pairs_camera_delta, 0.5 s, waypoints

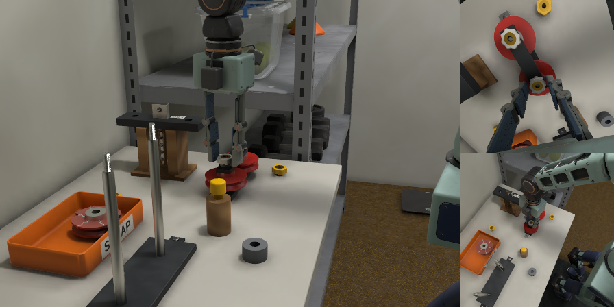R -10 -4 956, 1 94 34, 87 16 -47, 38. Base. Camera 405, -1 -94 -34

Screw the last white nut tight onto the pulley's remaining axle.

position x=+0 y=+0 z=+0 rotation rx=-0.8 ry=-59.4 rz=-21.4 | base forward=+0 left=+0 turn_left=+0.0
